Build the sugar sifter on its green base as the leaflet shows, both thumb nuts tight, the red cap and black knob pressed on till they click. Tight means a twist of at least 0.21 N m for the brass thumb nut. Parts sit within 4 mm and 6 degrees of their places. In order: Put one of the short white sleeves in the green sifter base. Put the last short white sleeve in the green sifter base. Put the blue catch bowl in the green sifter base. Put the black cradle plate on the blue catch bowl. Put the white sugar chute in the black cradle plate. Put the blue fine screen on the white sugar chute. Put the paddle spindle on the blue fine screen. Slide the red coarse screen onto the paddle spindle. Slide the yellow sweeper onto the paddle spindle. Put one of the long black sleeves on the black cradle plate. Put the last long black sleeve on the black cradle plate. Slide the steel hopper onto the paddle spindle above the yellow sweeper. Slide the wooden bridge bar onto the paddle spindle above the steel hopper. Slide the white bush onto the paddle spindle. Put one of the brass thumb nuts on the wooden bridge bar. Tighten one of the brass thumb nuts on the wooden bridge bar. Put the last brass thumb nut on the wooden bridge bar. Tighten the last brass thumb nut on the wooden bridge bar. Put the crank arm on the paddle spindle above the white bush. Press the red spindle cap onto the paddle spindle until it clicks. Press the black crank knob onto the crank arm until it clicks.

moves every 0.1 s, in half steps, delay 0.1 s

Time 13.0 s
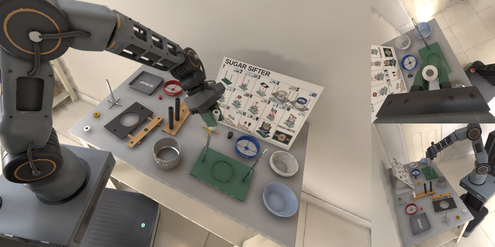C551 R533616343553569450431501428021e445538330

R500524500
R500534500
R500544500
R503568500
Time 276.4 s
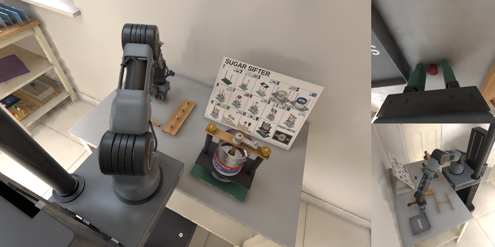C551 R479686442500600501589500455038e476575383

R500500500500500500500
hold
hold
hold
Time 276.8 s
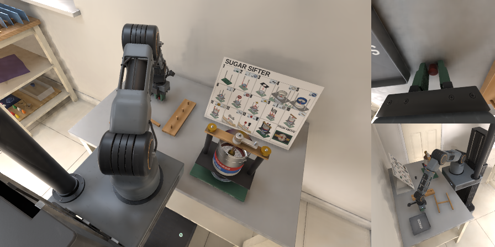C551 R479686442500600501589500455020e476575383

hold
hold
R501496498
R504474495
R510450487
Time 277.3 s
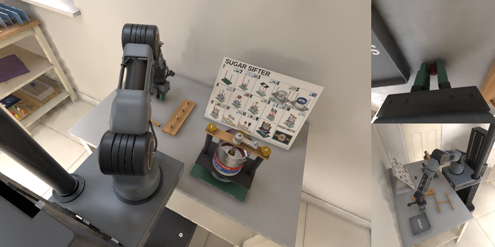C551 R479685441500600501589500455019e477573382

R526442462
R542444437
R552442424
R554442421
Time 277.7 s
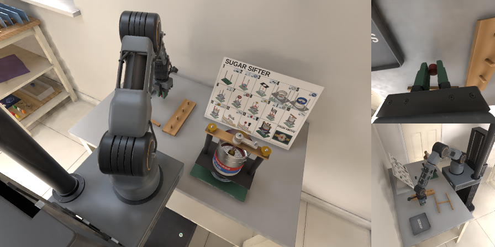C551 R484674434500600501589501455019e479563375

R556442419498502499500
R556442419
R554442418
R553442420
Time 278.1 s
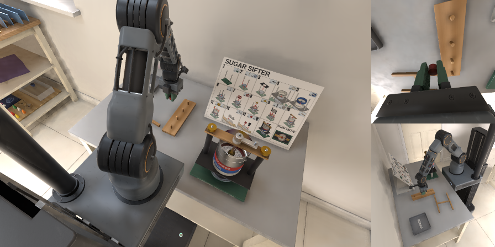C551 R497661416500600501589500454019e484548360

R556442419
R556444419
R556442419
R554442421497502500500
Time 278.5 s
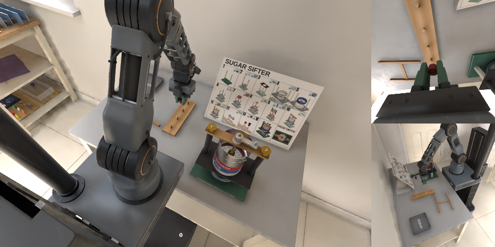C551 R509648398500600501589500454019e486538343

R556442419
R556442419
R556442419
R554444421
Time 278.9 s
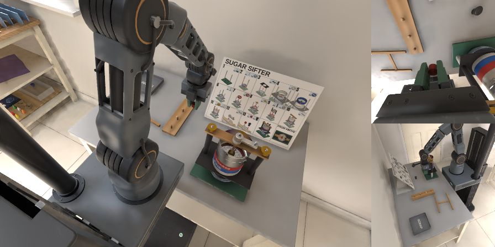C551 R521635380500600501588500453019e483532326

R556444419
R557444418498502499500
R558450416
R561456416
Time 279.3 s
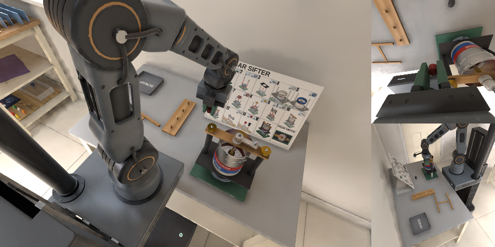C551 R533623362500600501588500453019e477530315

R562462414
R561470416
R552482431
R537492450
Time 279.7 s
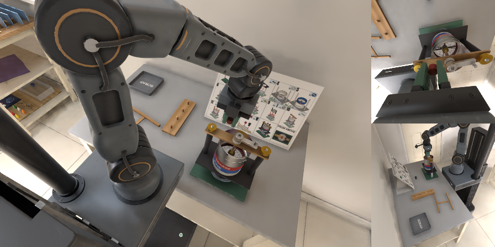C551 R547614341500600501588500452019e475530313

R522498474
R507500490
hold
hold
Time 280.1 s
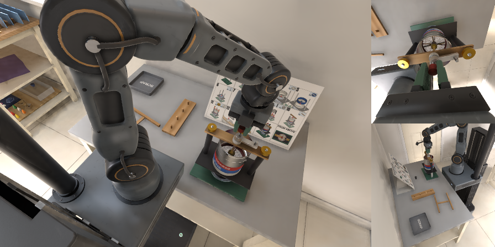C551 R551614336501600500588499452019e476530313

hold
R501504498
R501506496
R500508493
R501508496501500498500
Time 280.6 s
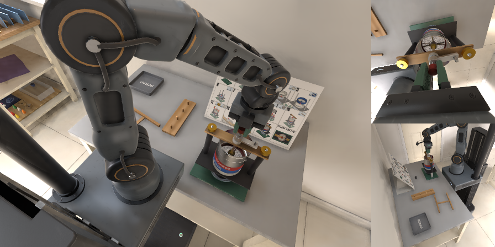C551 R551614335501600500588499452019e477530313

R501510498
R500510500
R500510500
R500510500
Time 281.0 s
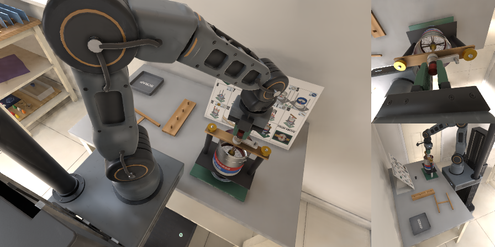C551 R551617335501600501588499452019e477530313

R500514500
R500512500
R500510500
R500516500
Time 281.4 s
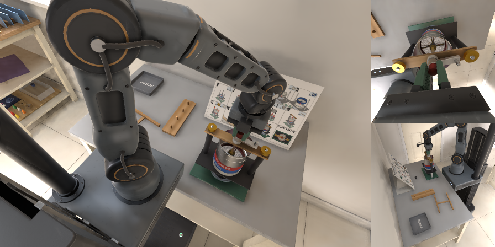C551 R551618335502600501588499452019e478530313

R500518500
R502500501
hold
hold
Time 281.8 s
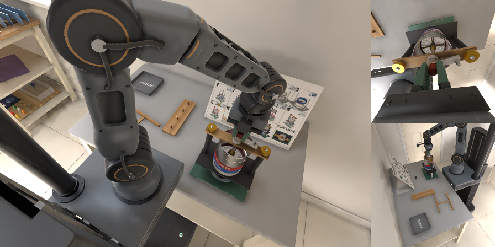C551 R551619335501600500588499452019e478530313

R500500500
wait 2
R500498500
R502496501
hold
R502498501500500500500
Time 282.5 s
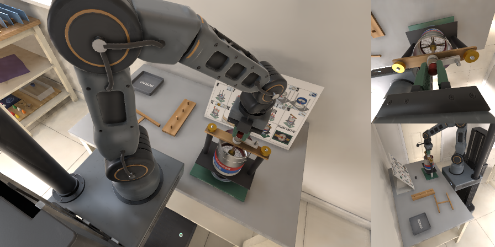C551 R551618335501600500588499452019e478530313

R502500501
R500502500
hold
hold
R502500501500500500524
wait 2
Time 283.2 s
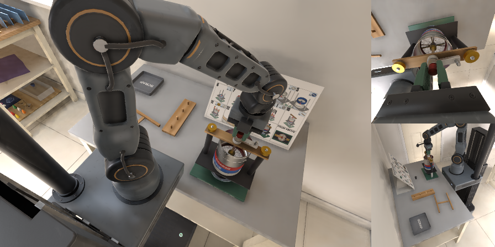C551 R551619335501600500588499452018e478530313

hold
R500500500
hold
hold
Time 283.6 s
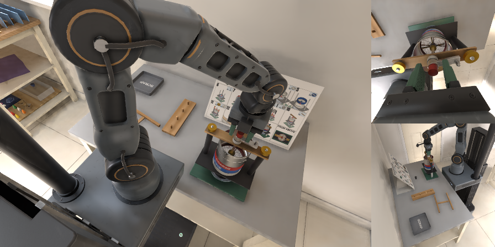C551 R551619335501600500588499452043e479530313

hold
R500496500
R501478506
R505460514
R508470526
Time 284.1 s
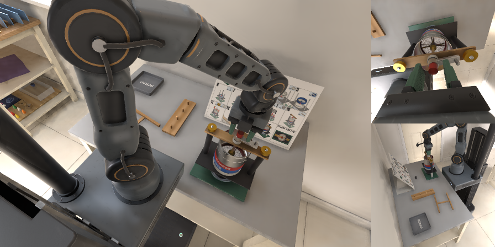C551 R551617335501600500588499452043e478530313

R513494540
R520526560
R524552575500498500500
R526572582
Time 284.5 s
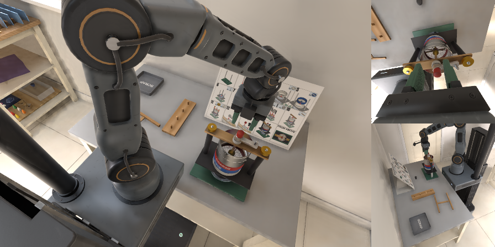C551 R554615344501600500588499452043e482531315

R526586579
R524594578
R522596574500498500500
R521602568
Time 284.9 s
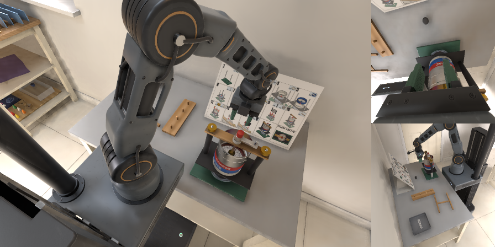C551 R560633362501600500588499453043e499536327

R520606563
R516610552
R513608540
R508588523501498498500
